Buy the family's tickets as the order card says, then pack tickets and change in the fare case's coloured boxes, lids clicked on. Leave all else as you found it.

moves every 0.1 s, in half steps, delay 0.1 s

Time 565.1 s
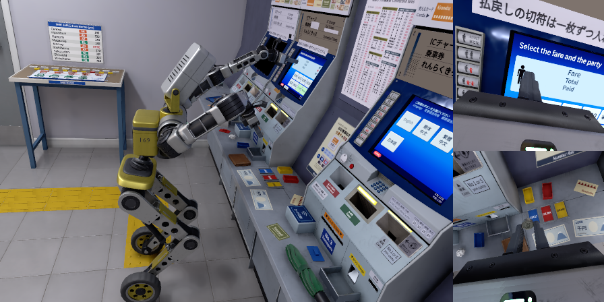C526 R560644593555582512518502402022e516587518 L612571699596516521522500402000e499601682

R524478554506498472500 L478490501500500498500
R524476554506498472500 L457490519501500496500
R522474555504498472500 L444494545501500494500
R522474555504498471500 L447502568501500494500e448518554
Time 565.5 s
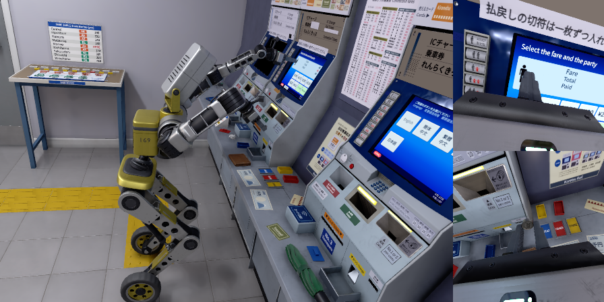C526 R565639604571569515519502402022e516585528 L609569699597515521521500402000e494601688

R521474553506498470500 L455508579502500491500
R519474553506498472500 L468514580502500491500
R519476553505498474500 L481518574501500494500
R517480543503500477500 L502516547
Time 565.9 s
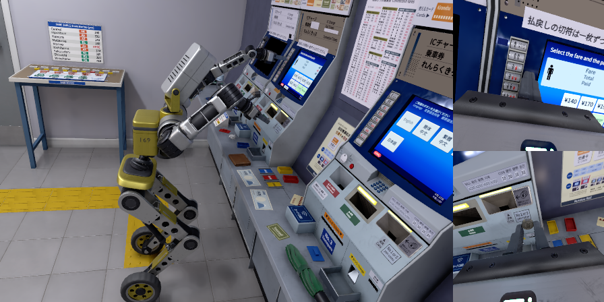C526 R570634616584551518521501402022e514584539 L598570714597509522522500402000e485607698

R513484532503500483500e491500537 L521514520
R508492517502498491500e492498520 L525512503
Re497500505 L519510504
hold
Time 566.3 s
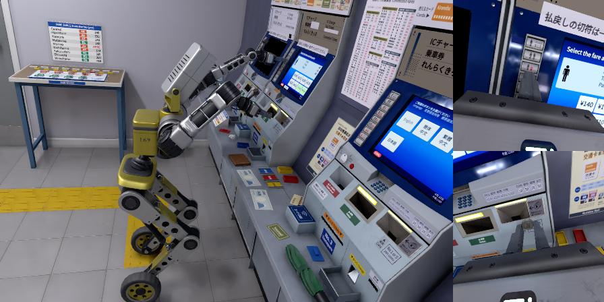C526 R573630625590538520521500402022e513584547 L600574723597507522522500402000e487609698

R500500500500500500500 L504500501
L489494498
L477488488
L474488456
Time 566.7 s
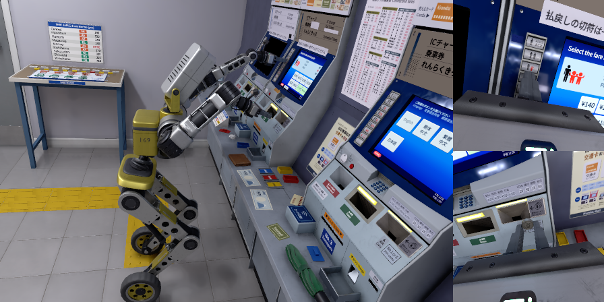C526 R573630625590537520522500402022e513585547 L601574723597508522522500402000e487609698

L482494424500500502500e472492512
L496502405e488488502
L510508400499500504500e504484489
L515512399
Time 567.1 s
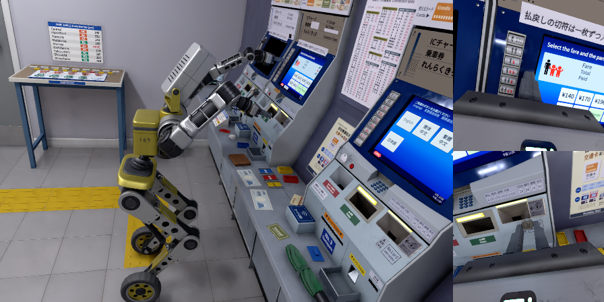C526 R573630625590538520522500402022e513584547 L596572711597508522522500402000e482607700

L515512399499500504500
L515510399
L515510399499502504500
L515512399499502504500e527478466
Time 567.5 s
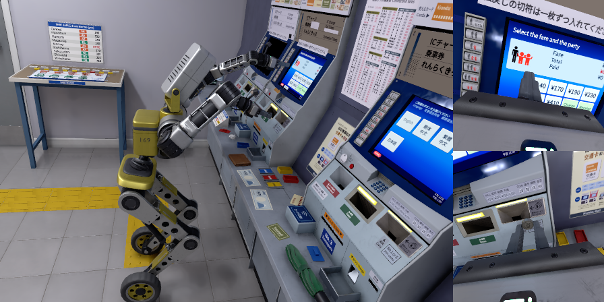C526 R573630625590538520522500402022e513585547 L599575689597511522522500402000e487604696

L514512401499500504500e529474461
L514510401e534476456
L513510405498500502500e532482457
L511508424
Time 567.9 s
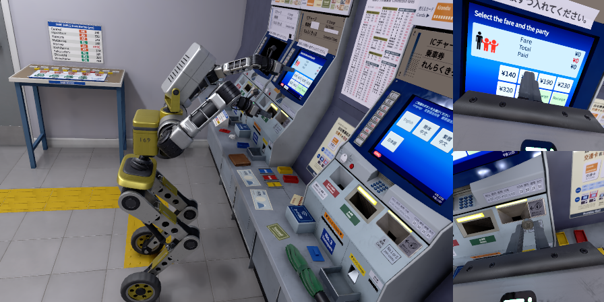C526 R573630625590537520522500402022e513584547 L602577665597514522522500402000e493599687

L508504449500500502500
L503502477500500502500
hold
hold
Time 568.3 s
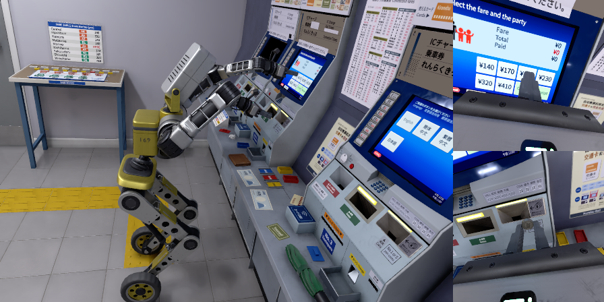C526 R573630625590538520522500402022e513585547 L604579653596515522522500402000e497597681

hold
hold
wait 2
L519510504
L539518508
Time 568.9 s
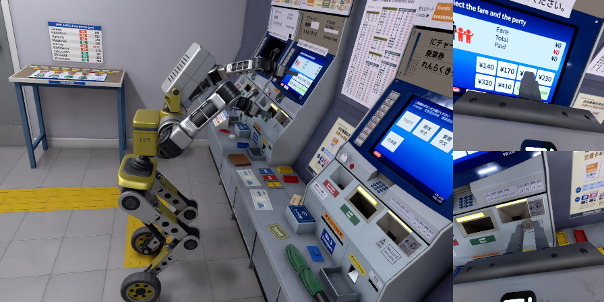C526 R573630625590538520522500402022e513585547 L604579653596515522522500402000e497597681

L549524510
L547520510
L537516509
L524512505
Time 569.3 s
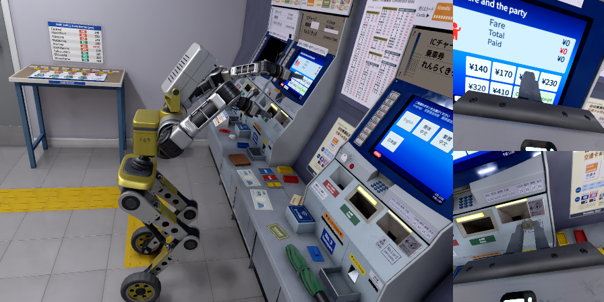C526 R573630625590538520522500402022e513584547 L612582655596516522522500402000e502600678

L511504502
hold
hold
R509506512 L489496498e489490506
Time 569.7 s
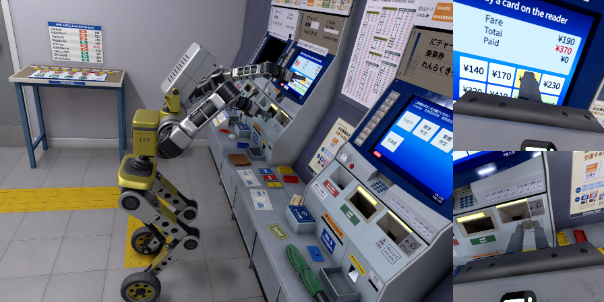C526 R573630625590537520522500402022e513584547 L616584656596516522522500402000e504601676

R520510526 L469490496500500502500
R530516547 L435496503497500507500
R539520559 L409506515496500511500
R545524556 L399516525495500515500e436498565
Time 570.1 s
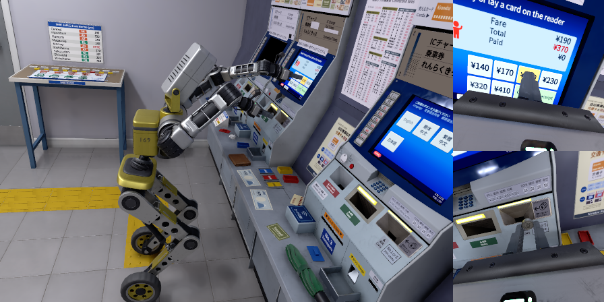C526 R576631629590538520522500402022e514588552 L611583655596517522522500402000e499600681

R548522541e520550539 L398526530496500519500e433500561
R546520525e525552521 L398532532496500521500e434508555
R542518514e521544514 L400538531495500524540e439516550
R532512507 L404550528495502526540e444520545
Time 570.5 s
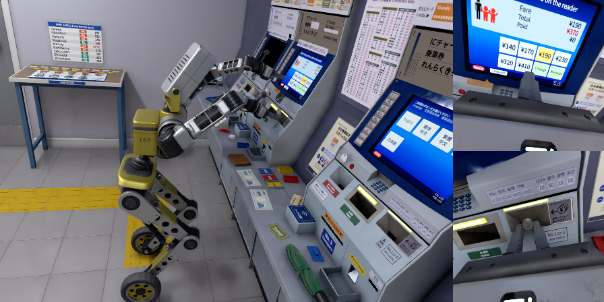C526 R587636640590538520522500402022e518599561 L587588662593530521522500402000e486600694

R521508504 L409562525494502530540e447524542
R511504502 L419576521494502532530e454526534
R502502502500500500510 L426588516493502536500
R500500500500500500506 L433596514494502538500
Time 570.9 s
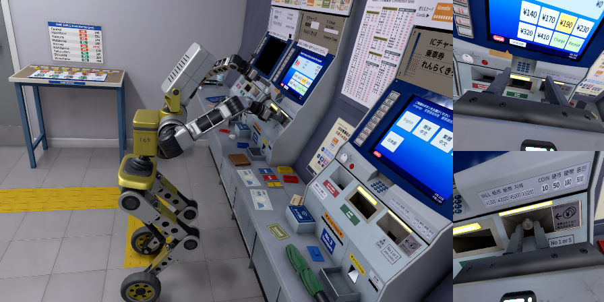C526 R592638641590538520522500402022e520603563 L567601667585549518520500402070e474605703

L439596511494504538500
L441598510493504536500
L440598508493504536500
L441598510494502538500e475526516
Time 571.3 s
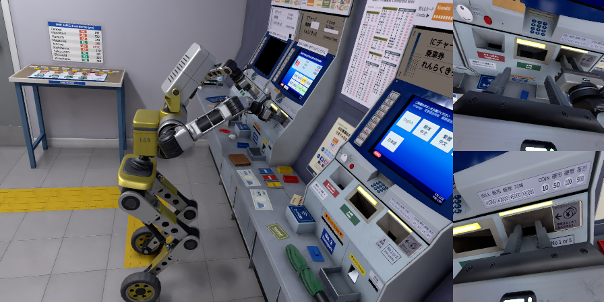C526 R592639641590538520522500402028e520603563 L554621670569571513518501402070e468613708

L441596510494502538500
L439596509493504536500
L439596509493504536500
L441594510493504536500
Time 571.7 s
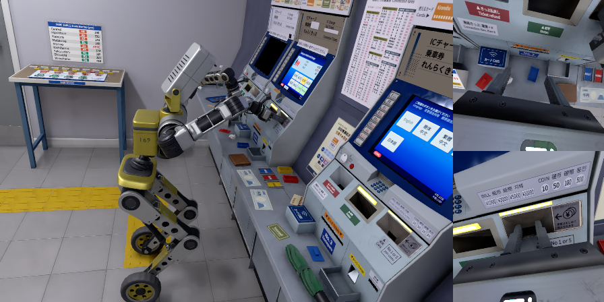C526 R592638641590538520522500402028e520603563 L541643672548587508515501401070e463620712

L443588510493502536500
L453570508496502528500
L468546505498502519500
L484524501498502511500
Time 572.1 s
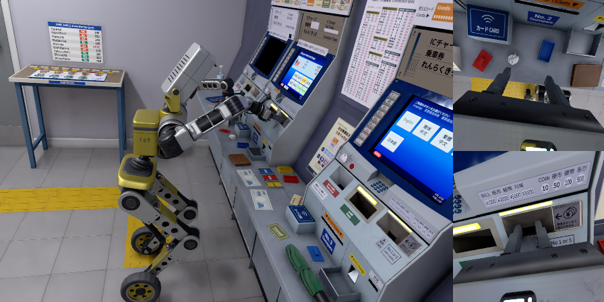C526 R592639641590538520522500402028e520603563 L530660674527596504513500401070e458626713

hold
hold
hold
hold
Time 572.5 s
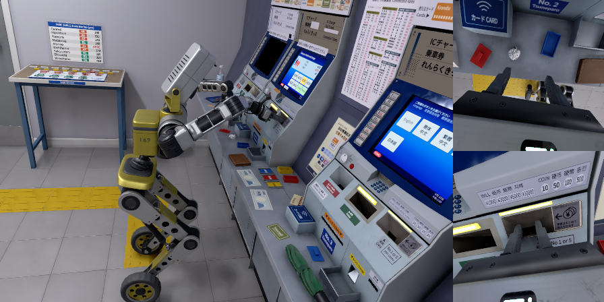C526 R592638641590538520522500402028e520603563 L527664674521598502512500401070e458627714

hold
hold
R481492496 L511506494500500500484
R462488486498500502500 L526512486
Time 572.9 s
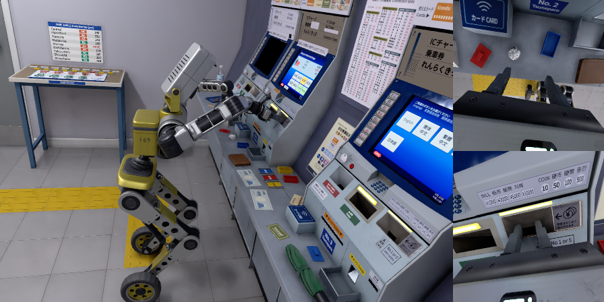C526 R592638641590538520522500402028e520603563 L527664674521598502512500401070e458627714

R451498459496500511500 L544522476500504500500e543478489
R451516433494502522500 L560532467500506500500
R466534415494502532500 L569536461500506500500
R481548408493500536496 L567542461500506500500
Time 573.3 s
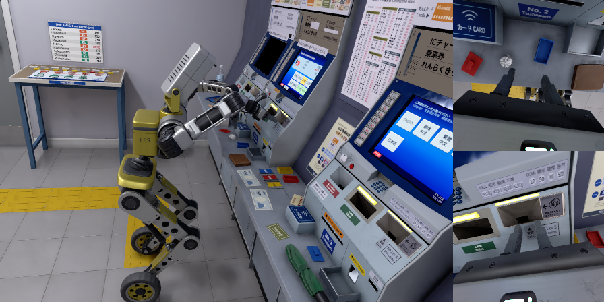C526 R582639633587545519522500402028e520596554 L536669669520598502509500400054e467623711

R488554406492500539500 L557554470
R488556406490500539500 L543562479500502498500
R488556406490500539496 L522554489500502498500
R488554406492500539500 L507538494
